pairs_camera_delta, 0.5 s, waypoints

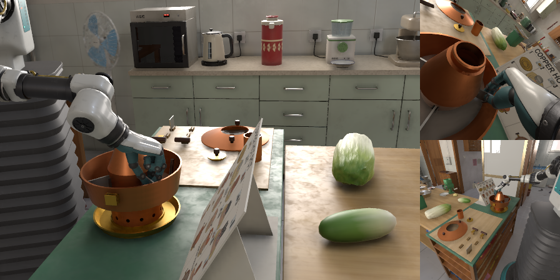R -143 91 969, 10 92 38, 86 -27 44, 0, tips 15 39 124, 23 52 125, 6 53 125, -10 43 56, -22 42 51. Base. Camera 567, -4 -93 -36

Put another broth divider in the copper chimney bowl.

position x=+0 y=+7 z=+3 rotation rx=-0.1 ry=+0.0 rz=+0.0 grip=+1 thumb thumb_x=+3 thumb_y=+15 thumb_z=-6 index index_x=-2 index_y=-9 index_z=-4 middle middle_x=+0 middle_y=-6 middle_z=-3 ring ring_x=+0 ring_y=-1 ring_z=+0 little little_x=+0 little_y=+0 little_z=+0 | base forward=+0 left=+0 turn_left=+0.0
